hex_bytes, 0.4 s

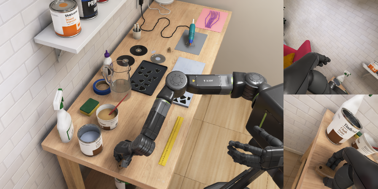R -73 1161 715, 0 100 -1, -80 0 60, 24, tips 15 23 125, 24 62 125, 6 62 125, -10 40 62, -21 39 56. L 310 687 504, -60 21 77, 80 11 59, 96, tips 15 12 123, 21 -106 124, 4 -106 125, -13 -107 122, -28 -104 102. Camera 2055, 1 71 70, 100 -1 0

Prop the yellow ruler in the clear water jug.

7E581363E80496F7FFEA78008008008008008008008008008028047D87FA8017E6802801809800800800000800800800800800800800800800800800800800800800
